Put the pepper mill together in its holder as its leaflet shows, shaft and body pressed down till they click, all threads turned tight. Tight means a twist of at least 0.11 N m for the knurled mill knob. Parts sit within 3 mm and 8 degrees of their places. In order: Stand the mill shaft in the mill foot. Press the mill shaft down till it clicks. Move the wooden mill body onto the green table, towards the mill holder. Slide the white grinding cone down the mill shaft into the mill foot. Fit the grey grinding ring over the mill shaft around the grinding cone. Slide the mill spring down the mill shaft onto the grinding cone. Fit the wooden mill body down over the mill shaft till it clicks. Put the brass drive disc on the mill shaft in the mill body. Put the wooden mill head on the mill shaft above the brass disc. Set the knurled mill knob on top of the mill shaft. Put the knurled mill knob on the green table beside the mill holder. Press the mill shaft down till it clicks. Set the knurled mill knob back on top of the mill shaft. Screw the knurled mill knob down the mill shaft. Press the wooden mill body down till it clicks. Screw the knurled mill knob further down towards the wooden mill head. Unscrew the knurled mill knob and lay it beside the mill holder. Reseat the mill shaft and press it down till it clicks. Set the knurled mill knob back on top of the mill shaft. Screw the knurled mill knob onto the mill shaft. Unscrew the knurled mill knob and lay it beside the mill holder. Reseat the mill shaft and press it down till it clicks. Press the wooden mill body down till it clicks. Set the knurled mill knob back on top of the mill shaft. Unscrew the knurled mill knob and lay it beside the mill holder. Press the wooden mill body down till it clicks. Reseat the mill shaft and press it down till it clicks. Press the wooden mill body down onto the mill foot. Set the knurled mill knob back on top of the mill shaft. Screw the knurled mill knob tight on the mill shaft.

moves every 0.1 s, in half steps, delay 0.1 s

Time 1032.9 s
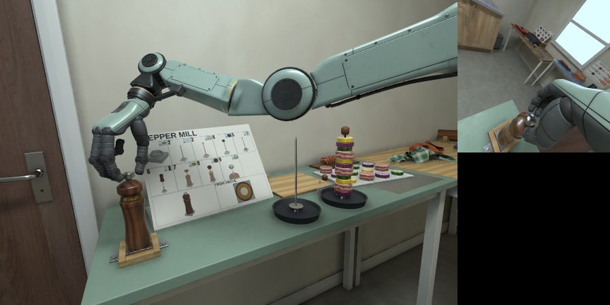C511 R440531372500600500439500420034t520530649i531583650m508583650r487548580e531495367

R500500500500536500500
R502502499500546500500
R502500499502556499500
R502500499502562499500
R502500499500566500500
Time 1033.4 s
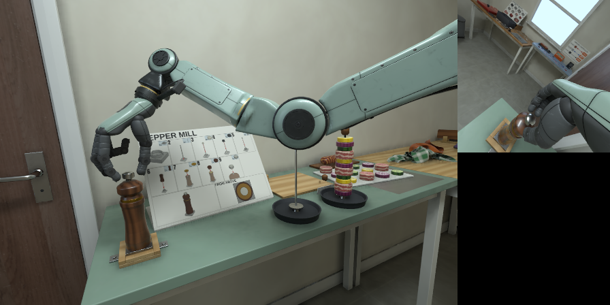C511 R440530372500600500410500457034t520529649i531583650m508583650r487548580e537512362

R502500499500572500500
R500500500502578499500
R500500497502580499500
R500500497502582499500
R500500497502584499500
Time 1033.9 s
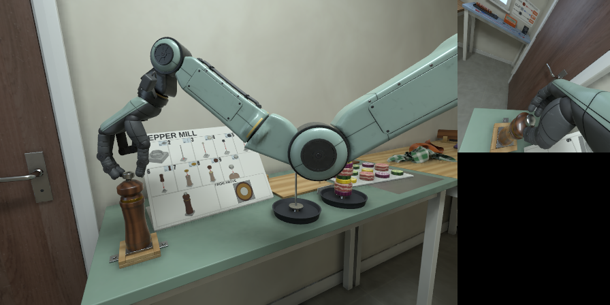C511 R441530372500600499405500531034t520529649i531583650m508583650r487548580e539523350

R499500498502586499500
R499500498503586497500
R500498497503584497500
R499498496503578497500
R499500498503570497500
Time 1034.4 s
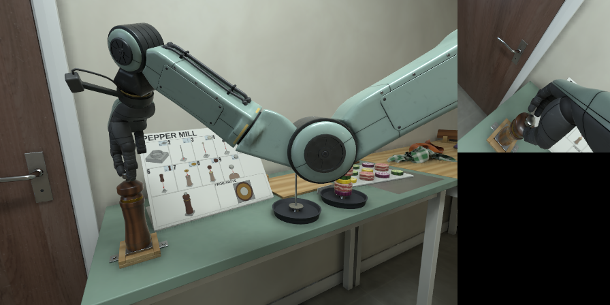C511 R441530372499600499450501587034t520529649i531583650m508583650r487548580e534518340

R500500500503564497500
R499498498502560499500
R499498498502552499500
R500498497500544497500
R500498500500538500500
